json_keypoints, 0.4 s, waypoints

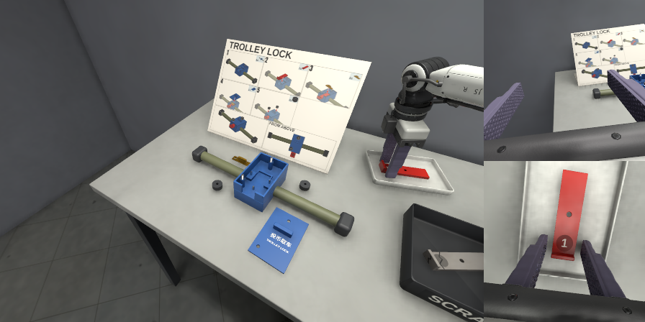R 577 -440 819, -4 -15 -99, -97 26 0, 51. L 426 414 1057, 81 -58 -7, -58 -81 3, 128. Base. Camera 153 -4 1252, 73 -3 -68, -5 -100 0
{"right": {"points": [581.3, -422.8, 937.2, 611.2, -449.6, 818.6, 542.4, -431.2, 818.5]}, "left": {"points": [328.5, 483.6, 1065.0, 382.7, 353.6, 1058.7, 468.7, 474.0, 1054.5]}, "base": [0.0, 0.0, 0.000]}

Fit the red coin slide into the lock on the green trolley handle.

{"right": {"points": [581.4, -422.6, 937.5, 599.8, -446.6, 819.0, 553.7, -433.9, 818.9]}, "base": [0.0, 0.1, 0.000]}
